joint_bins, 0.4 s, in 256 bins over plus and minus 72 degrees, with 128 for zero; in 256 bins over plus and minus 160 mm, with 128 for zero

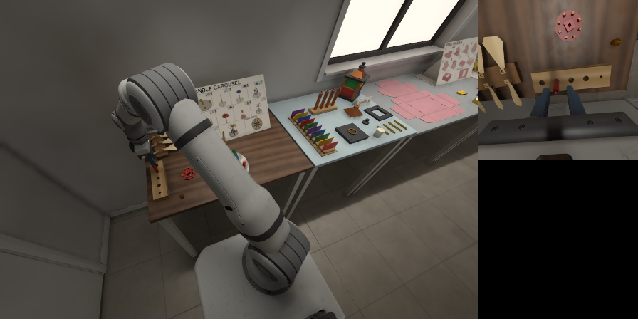R joints -30 42 86 -1 52 -60, 588 300 124, 0 -1 -100, -100 0 0, 30. Torso joints 522. Base. Camera -4 124 728, 59 -23 -78, -36 -93 0

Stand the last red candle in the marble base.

127 130 125 127 128 129 69 128 128 128 128
